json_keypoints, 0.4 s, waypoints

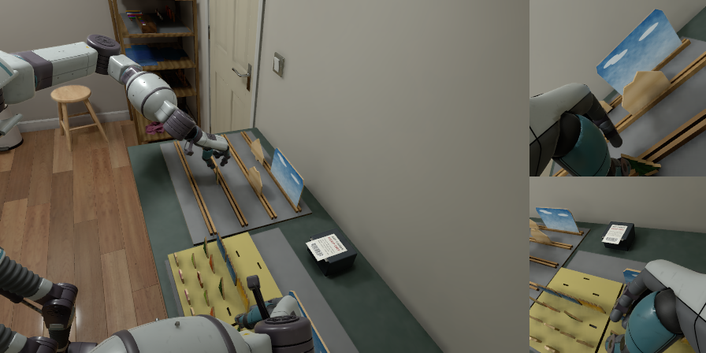R 748 -278 229, -53 39 -76, 82 45 -34, 19, tips 21 38 153, 30 78 154, 6 78 154. L 667 420 112, 5 20 -98, -94 -32 -12, 8, tips 22 -38 153, 23 -78 154, 8 -54 93. Base. Camera 685 -618 881, 13 77 -62, 99 -10 9
{"right": {"points": [811.3, -324.4, 319.3, 731.5, -287.1, 235.4, 764.0, -269.1, 221.8], "thumb": [21.4, 38.1, 153.1], "index": [29.7, 78.1, 154.4], "middle": [6.0, 77.9, 154.3]}, "left": {"points": [660.5, 395.7, 229.4, 653.5, 415.7, 110.4, 679.7, 424.7, 113.6], "thumb": [21.6, -38.0, 152.9], "index": [23.4, -78.1, 154.5], "middle": [8.5, -54.4, 92.7]}, "base": [0.0, 0.0, 0.000]}

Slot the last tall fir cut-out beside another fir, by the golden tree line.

{"right": {"points": [811.2, -323.7, 319.7, 731.4, -286.6, 235.8, 763.6, -268.6, 222.3], "thumb": [21.5, 38.3, 153.7], "index": [29.7, 77.8, 154.1], "middle": [6.0, 78.3, 155.0]}, "left": {"points": [659.4, 395.4, 209.5, 652.7, 415.7, 90.6, 678.9, 424.5, 93.9], "thumb": [21.7, -37.7, 153.0], "index": [23.8, -77.8, 154.3], "middle": [8.2, -54.5, 92.5]}, "base": [-0.1, -0.3, 0.000]}
